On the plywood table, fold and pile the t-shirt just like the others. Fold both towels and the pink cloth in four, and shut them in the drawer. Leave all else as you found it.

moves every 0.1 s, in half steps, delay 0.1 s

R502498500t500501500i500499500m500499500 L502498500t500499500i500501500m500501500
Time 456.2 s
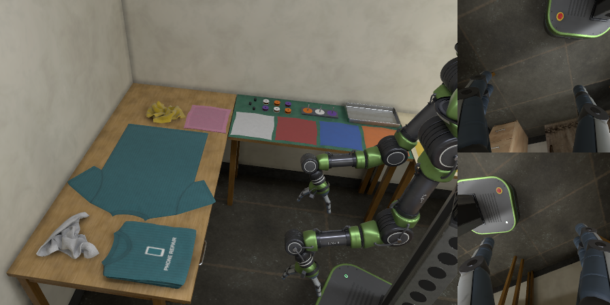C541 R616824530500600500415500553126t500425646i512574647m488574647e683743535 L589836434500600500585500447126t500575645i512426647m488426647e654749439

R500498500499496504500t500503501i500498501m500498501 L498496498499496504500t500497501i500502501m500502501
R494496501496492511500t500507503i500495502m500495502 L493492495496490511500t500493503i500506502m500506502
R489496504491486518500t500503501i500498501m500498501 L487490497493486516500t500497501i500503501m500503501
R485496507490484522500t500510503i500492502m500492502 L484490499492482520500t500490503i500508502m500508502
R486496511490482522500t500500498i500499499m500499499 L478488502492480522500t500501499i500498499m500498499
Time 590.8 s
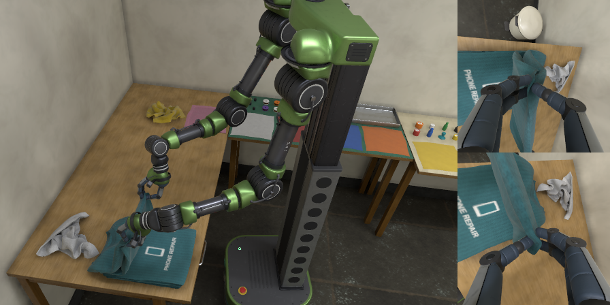C541 R429782495450585486417456534001t500492642i512510645m488511645e514717558 L422782441452588506413452513000t500505641i512488646m488488645e543730469

R515510501 L515510501
R526524499502500502500 L526522499500500502500
R538534498504500501500 L538534496
R540536498 L540536496
R542536498504500501500 L542536496500500502500
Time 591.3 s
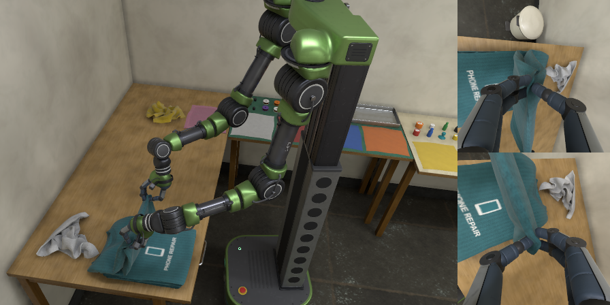C541 R433786494449585487417456534001t500492642i512510645m488511645e517719558 L426786440452587506414451513000t500505641i512488646m488488645e547731470

R542538498504500501500 L540536498
R540536496505500503500 L540536496501500504500
R538536498505502503500 L540538496
R540536498505500503500 L540536496499500504500
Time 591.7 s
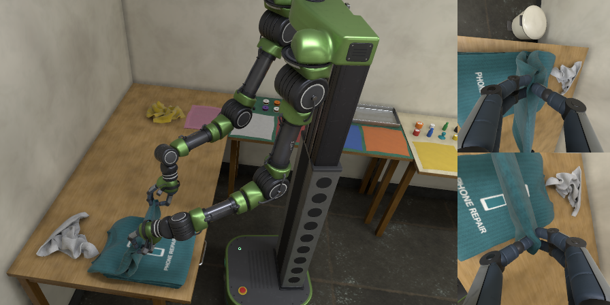C541 R439792493448585489417454532001t500492642i512510645m488511645e520721558 L432792440451587507414450513000t500505641i512488646m488488645e551731472

R540536498505500503500 L540536496
R542536498505500503500 L540536498499500504500
R540536498505502503500 L540534498501500504500
R540536498505502503500 L540534496501500504500
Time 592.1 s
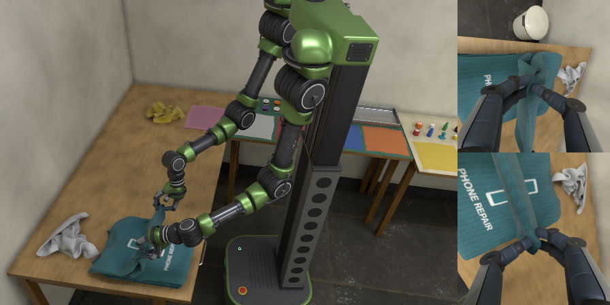C541 R445798493447584492418452531001t500492642i512510645m488511645e524722559 L438798439449586506415449513000t500505641i512488646m488488645e554732473

R538534496505500503500 L540534496501500504500
R538534496505500503500 L538534496501500504500
R538534498505500503500 L538532496501500504500
R538532498505500503500 L538532498501500504500
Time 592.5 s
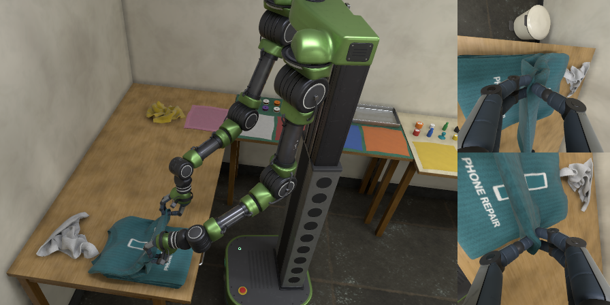C541 R451804492445584494419449530001t500492642i512510645m488511645e527723558 L444804438447585507416447513000t500505641i512489646m488488645e556732474

R538532498505500503500 L538532498
R538530496505500503500 L538532498501500504500
R538530496505500503500 L536530497
R536528497505500503500 L536530497501500504500
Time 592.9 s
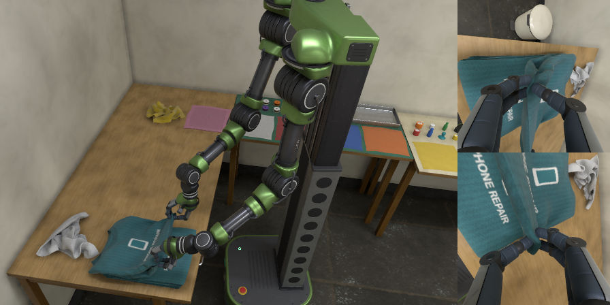C541 R457810491444583497420447529001t500492642i512510645m488511645e529724558 L450809437446584507417445512000t500505641i512489646m488488645e558732475

R536528499505500503500 L534528497499500504500
R535528499505500503500 L534528497499500504500
R536528499505500503500 L534526497499500504500
R535526499505502503500 L534526497501500504500
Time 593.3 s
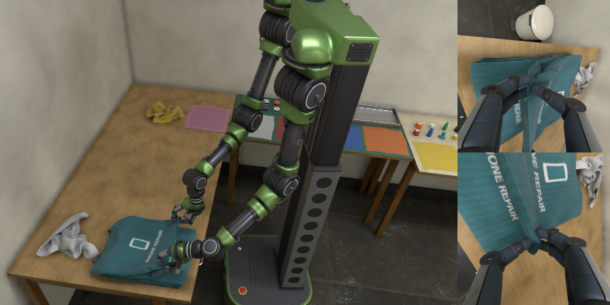C541 R462814490443582499421445528001t500492642i512510645m488511645e531724557 L455814437444582507419443513000t500505641i512489646m488488645e559732476

R534524497505500503500 L534524497501500504500
R532524498505500505500 L534524497501500506500
R532522498505500505500 L532522498
R532522498 L530522498501500504500
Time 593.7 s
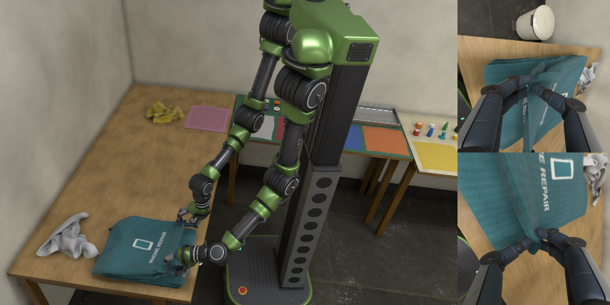C541 R468819490441581502423443526001t500492642i512510645m488512645e532724555 L461819436441581508420441512000t500505641i512489646m488488645e559732476

R530520498505500503500 L530520498501500504500
R530520498 L528520498
R528520498505500503500 L528518498501500504500
R528518498 L526518497
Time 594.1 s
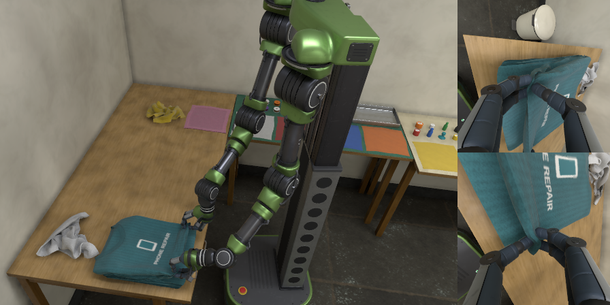C541 R472822489439579504424441525001t500492642i512510645m488512645e533723553 L465822435440580508421439512000t500505641i512489646m488488645e559732475

R524516499 L524516497
R518512500 L518510498
L510504500498500502500
hold
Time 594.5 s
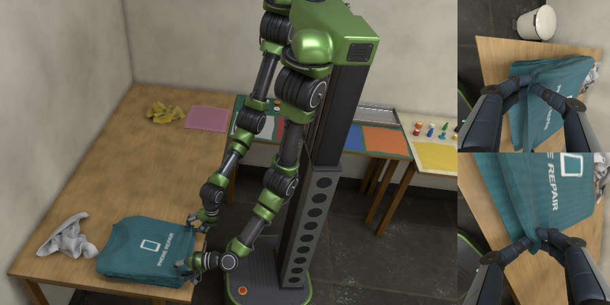C541 R475825488439579505424439524001t500492642i512510645m488512645e534723552 L468825435439579508422438512000t500505641i512489646m488488645e558732475

hold
R503498504 L502498502500500500500
hold
hold
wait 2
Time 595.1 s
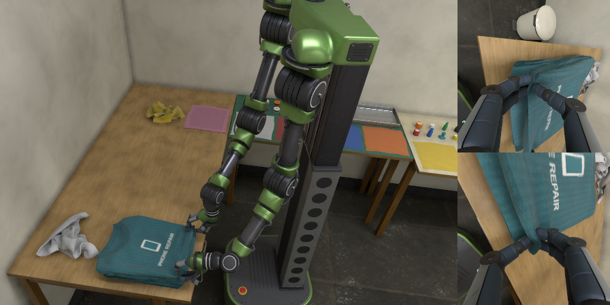C541 R476825488439579505424440524002t500492642i512510645m488512645e534723552 L469825435439579508422438512000t500505641i512489646m488488645e558732475

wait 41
R505500503500500502500 L504498501
R509500502 L508498500
R513500502 L512498500
R515500501 L514500499
R516500501500500502500 L516500499500500502500
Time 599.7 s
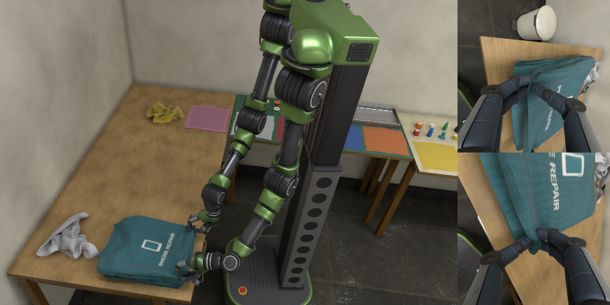C541 R477825488438578505425439524002t500492642i512510645m488512645e535723552 L470825435439579508422438512000t500505641i512489646m488488645e559732475

R518500500 L518500498
R518500500 L518500498
R516500501500500502500 L518500496500500502500
R515500501 L514500497
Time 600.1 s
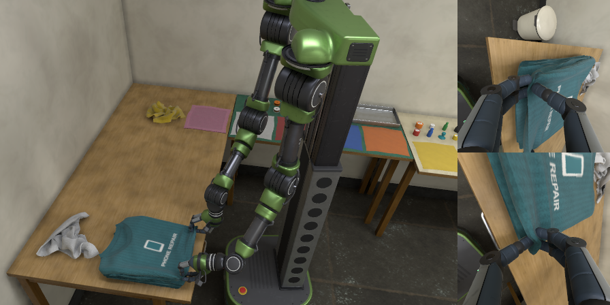C541 R479826488437578505425438524002t500492642i512510645m488512645e536724553 L472825434438578508423437512000t500505641i512489646m488488645e559732475

R513500502 L512500500
R511500502 L508498500
hold
hold
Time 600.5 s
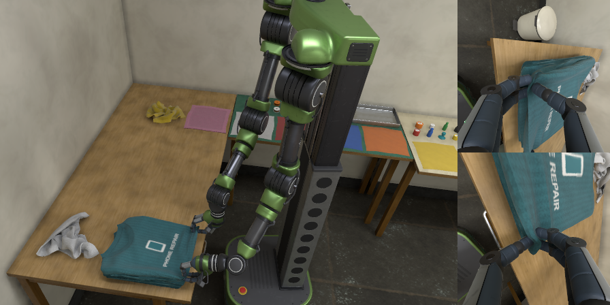C541 R481826488437578505425438524002t500492642i512510645m488512645e537724553 L474826434438578508423437512000t500505641i512489646m488488645e559732476

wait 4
Lt500487494i500516493m500514494
R503496504t500514494i500488495m500488495 L504496501t500488494i500515493
R505494503t500509497i500492497m500491497 L504494501t500493497i500511495m500510496
Rt500508497i500493497m500493497 Lt500504502i500501499m500502499
R504494501t500504498i500496498m500495498 L504494499t500512505i500495501m500496501
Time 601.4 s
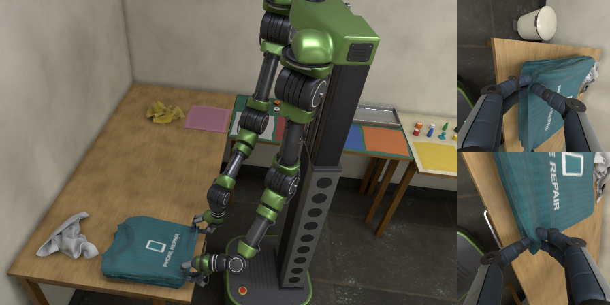C541 R481825488437578505425438524002t500492642i512510645m488512645e538724554 L474825434438578508423437512000t500506641i512489646m488488646e560732476

R504496501t500495501i500503500m500502500 L504494499t500514504i500493501m500494501
R504494501t500488503i500509501m500507501 L504494501t500514503i500491501m500491501
Ri500508502 Lt500506501i500495501m500495501
R504494501t500488502i500510501m500509501 L505494503t500505500i500494500m500494500
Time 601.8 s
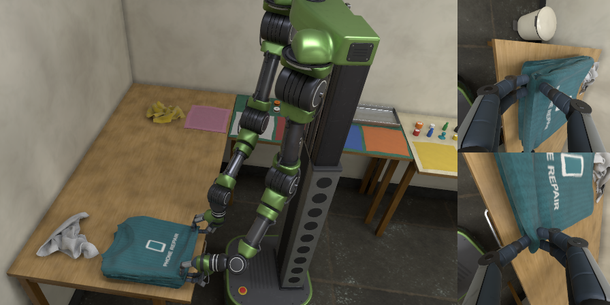C541 R482825488437578505425438524015t500484644i512516646m488516646e538725554 L475825434438578508423437512022t500521646i512482647m488481646e560732477

Rt500494501i500505501m500505501 Lt500503500
R504494501t500493500i500507500m500507500 L504494501t500505500i500494500m500494500
R504496501t500497500i500504500m500504500 Li500496500m500497500
R504496501t500494500i500506500m500506500 L504494501t500506500i500494500m500494500
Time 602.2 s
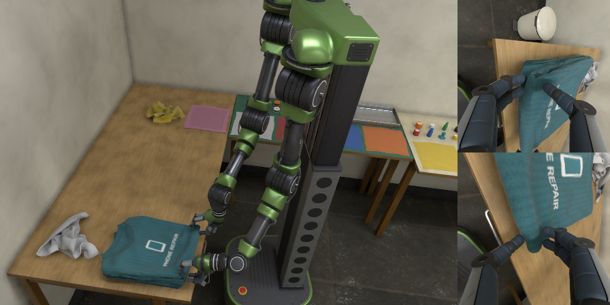C541 R482824488437578505425438524032t500474646i512524647m488524646e538725555 L475824434438578508423437512033t500525646i512476647m488476647e561732477

R506496501t500496500 L506494501m500496500
R512494500 L513494502
R518492500t500498500i500502500m500502500 L518492500t500502500i500498500m500498500
R526488499m500502500 L528490498
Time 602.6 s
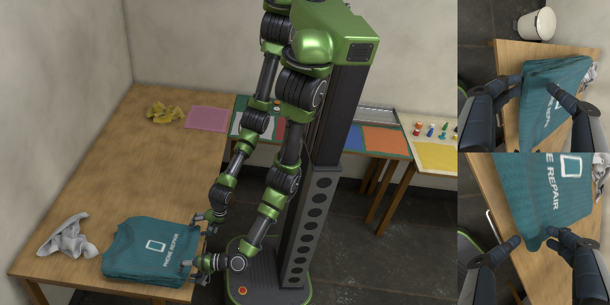C541 R483824488437578505425438524041t500470646i512529647m488528647e539725555 L476823434438578508423437512042t500530646i512471647m488471647e561732478

R533486500i500502500 L532486498i500499500
R536482497 L536482497m500499500
R538478496t500499500m500501500 L536476497t500501500i500499500m500499500
R536474497 L536472499
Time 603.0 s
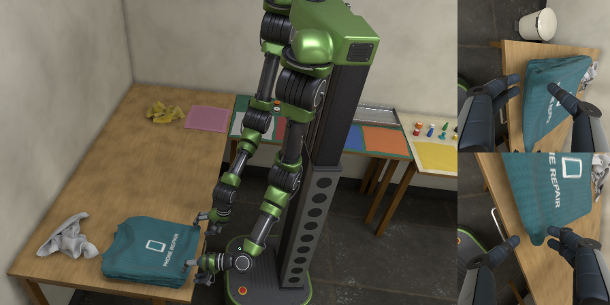C541 R488822487437578505425438524044t500469646i512530647m488530647e542727558 L481821433437578508423437512044t500531646i512470647m488470647e563732482

R534468497m500501500 L534468497i500499500m500499500
R530464498 L531466500
R528462498t500499500i500501500m500501500 L528462498t500501500i500499500m500499500
R524458499 L524460499
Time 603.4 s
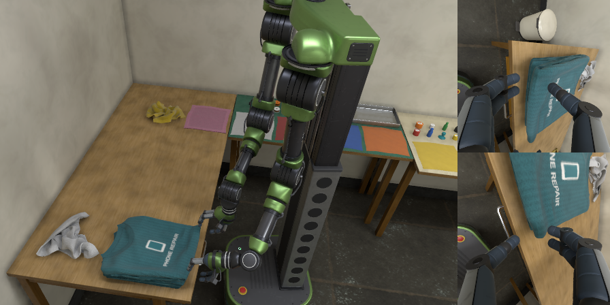C541 R493817486437578505425438524045t500468646i512531647m488531647e545728562 L486816432438578508423437512045t500532646i512469647m488469647e565731487

R520458500 L522456500
R518458500 L518456500
R515458501m500501500 L515458501m500499500
R511462502 L510462500
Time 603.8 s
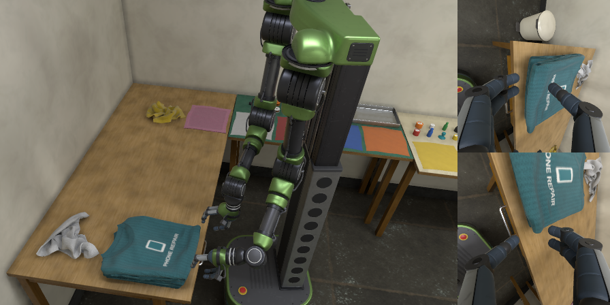C541 R496810486437578505425438524046t500468646i512531647m488531647e547729565 L489810432438578508423437512047t500532646i512469647m488469647e567730492

R506468501 L508468500
R504478501 L504476501
hold
hold
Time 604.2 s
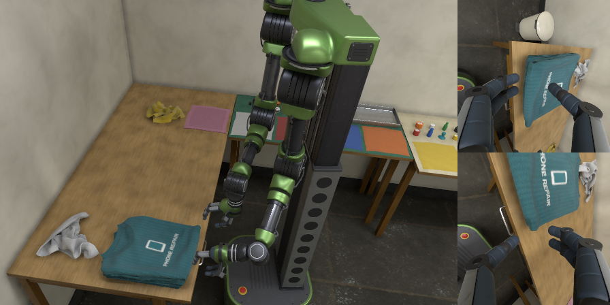C541 R497805486437578505425438524047t500468646i512531647m488532647e548729566 L490805432438578508423437512047t500532646i512469647m488468647e567730495

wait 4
R500500500 L500500502
hold
hold
hold
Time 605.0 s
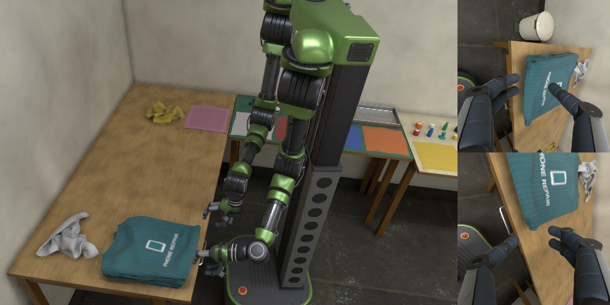C541 R497805486437578505425438524047t500468646i512531647m488532647e548729566 L490805432438578508423437512047t500532646i512469647m488468647e567730495

R495494497500494502500 L500496498500502500500
R490490490501488506500 L500494498500504498500
R483484485500482508500 L495494497501506496500
R480484482500480508500 L491494498501508496500
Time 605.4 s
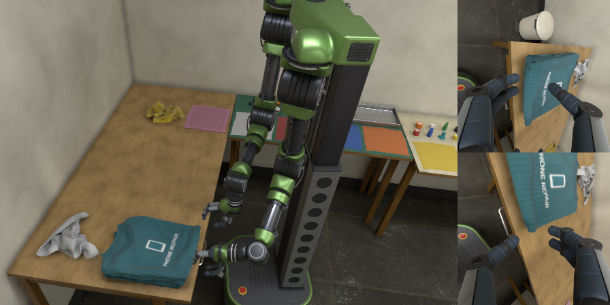C541 R496804485436577503426437521047t500468646i512531647m488532647e548729566 L490805431438578509423437512047t500532646i512469647m488468647e567730494

R476482482500478508500 L487496497501508494500
R474482483502478508500 L487498498501508494500
R472482483502478508500 L487498498501508494500
R472482481502476508500 L485498499501508494500
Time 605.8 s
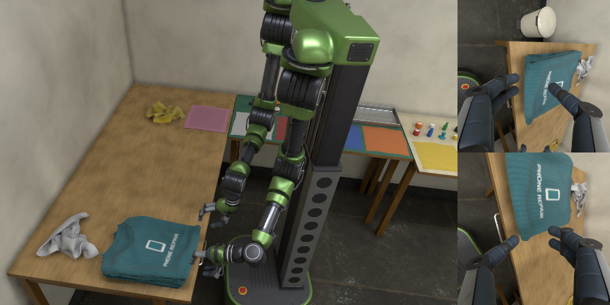C541 R491801481432573494427433511047t500468646i512531647m488532647e547729565 L488804431442580513421440516047t500532646i512469647m488468647e567731491

R472480481502476510500 L485496499501508494500
R472480481502476510500m500499500 L483496497501508494500m500501500
R472478481502474510500 L484496499501508494500
R472478481504474509500 L484496499500508492500
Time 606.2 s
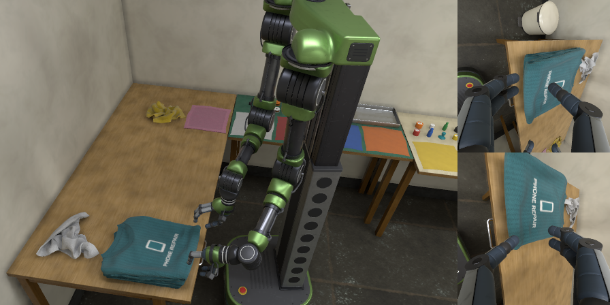C541 R486798477430570486429429500046t500468646i512531647m488531647e546729563 L485804430445582516420443519047t500532646i512469647m488469647e566731487

R472478481504472509500 L482496500500508492500
R473478479504472509500 L482494500500508492500
R474478481504472511500 L482494500502508491500
R472476481504472511500t500501500 L481494498500510492500t500499500
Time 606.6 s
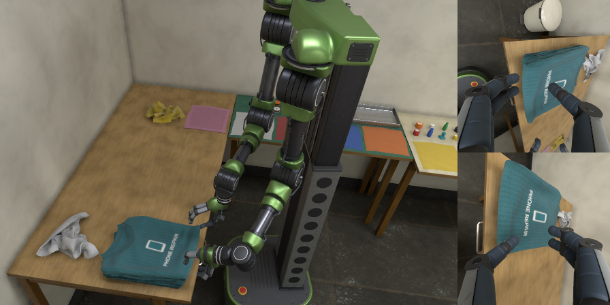C541 R482795474429567476434426488046t500468646i512531647m488531647e544728562 L482804430450585518418447523047t500532646i512469647m488469647e564732484

R472476483506472511500 L479494498500510492500
R472476481506472511500 L480494500500510492500
R474476481506470511500 L478492500500508492500
R474476481506470511500 L477490498500508492500
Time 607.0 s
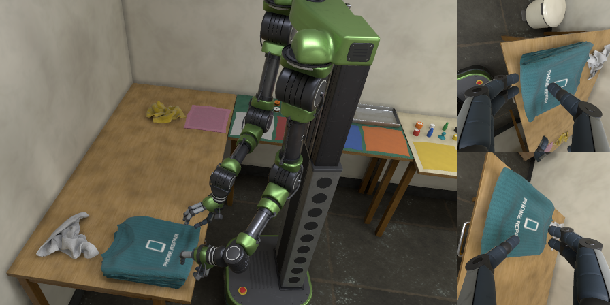C541 R477791470430564467442423475046t500468646i512531647m488531647e543727561 L478803429455587521417451527046t500532646i512469647m488469647e562732480

R474476483506470511500 L475490499500508490500
R474476485508470511500 L475490499498508490500
R475476487508470511500 L475490499498508490500
R475476487510468510500i500499500 L476490501498508490500i500501500
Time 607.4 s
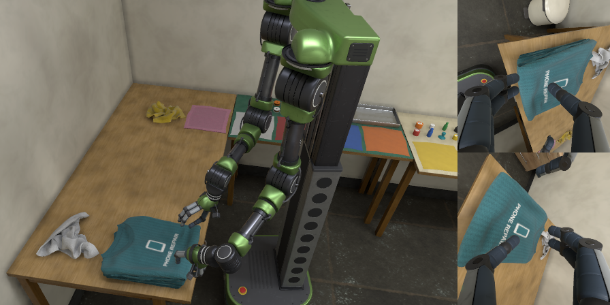C541 R472787467433561458452421462046t500468646i512531647m488531647e541727560 L474802429461589523416456531046t500532646i512469647m488469647e560732477

R475476489510468510500 L473488499498506492500
R477478488510468510500 L474488501498506490500
R477478488510468510500 L472486502498506490500
R478478490513468512500 L472486502498506490500
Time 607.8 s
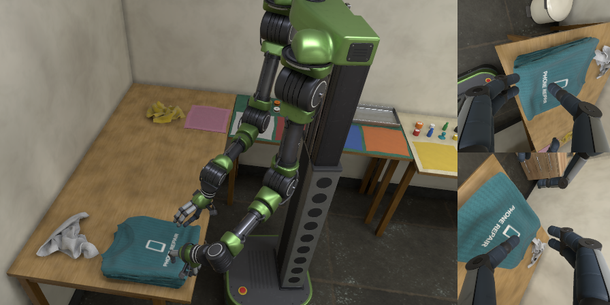C541 R468784464438560450464421450045t500468646i512531647m488531647e539726558 L470801429467592523415461534045t500532646i512470647m488469647e557732473

R478478492513468512500 L470486502498506490500
R478480494512468510500m500499500 L470484502498506490500m500501500
R479480496512468510500 L468484504498506492500
R479480498514470509500 L470482504496506493500
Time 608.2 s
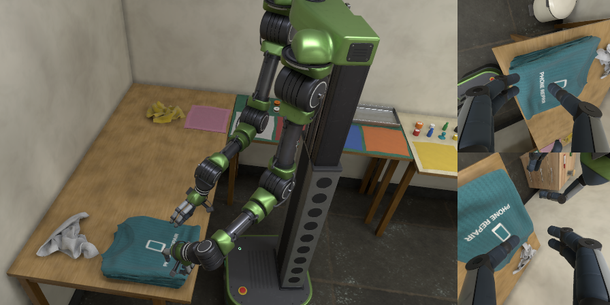C541 R465781463444561443479423439045t500468646i512530647m488530647e537725557 L465798429473593523414466537045t500532646i512470647m488470647e554732470

R480480500514470509500 L468482504496506493500
R480482500516470509500 L468482504496506491500
R480482502516468509500 L466480505496506491500
R478482504516468509500t500501500i500499500 L467480507496504491500t500499500i500501500m500501500
